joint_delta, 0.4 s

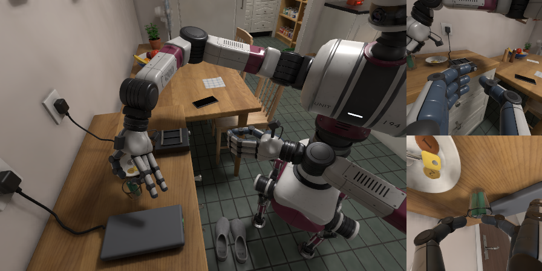R joints 140 63 55 87 -81 -53 -78, 722 -436 68, 54 10 -84, -17 99 0, 24, tips 0 -22 129, 23 100 131, 0 19 131, -23 102 129. L joints 92 10 88 114 1 20 -17, 429 -276 90, 9 -99 -7, -100 -9 0, 15, tips 0 18 145, 23 -15 146, 0 -15 146, -23 -16 147. Torso joints 121. Camera 840 -78 502, -58 -46 -67, -58 81 -4

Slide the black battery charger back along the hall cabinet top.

R522490501489517461512525t500486504i500503498m500517505r500500500 L500500500501500500500500t500500500i500500500m500500500r500500500
